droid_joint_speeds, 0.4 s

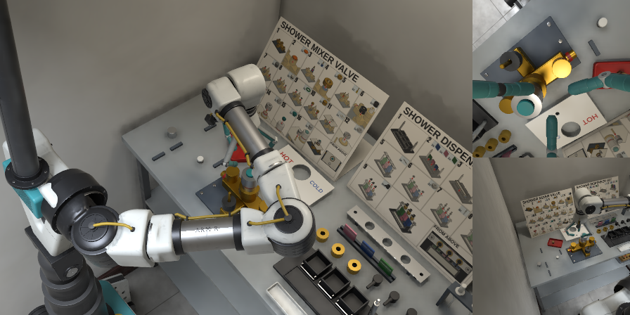R joints 110 47 -88 124 105 -96 57, 497 -145 145, 0 -1 -100, 93 36 -1, 47, tips 0 -30 168, 26 15 168, -26 16 167. Torso joints 286. Camera -202 -833 1417, 43 44 -79, 75 -66 4

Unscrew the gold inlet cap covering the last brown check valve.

[-0.20, -0.07, -0.21, 0.05, -0.32, 0.23, 0.67, 0.73, 0.000, 0.000, 0.000, 0.000, 0.000, 0.000, 0.000, 0.000, 0.000, 0.000]
